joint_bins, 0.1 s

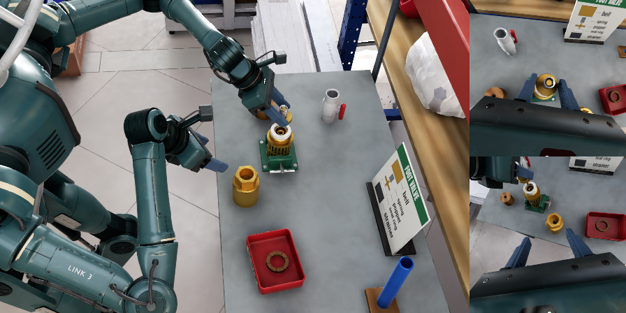R joints 65 24 -56 127 -131 101 53, 432 -22 198, 55 29 -79, 48 -88 0, 70. L joints 87 37 -86 98 -123 68 55, 602 119 159, 62 -12 -77, -20 -98 0, 43. Torso joints 404. Camera 432 -702 1071, 4 61 -79, 100 -6 1

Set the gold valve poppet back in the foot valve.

128 128 128 128 128 128 128 162 127 128 127 128 126 127 129 85 128
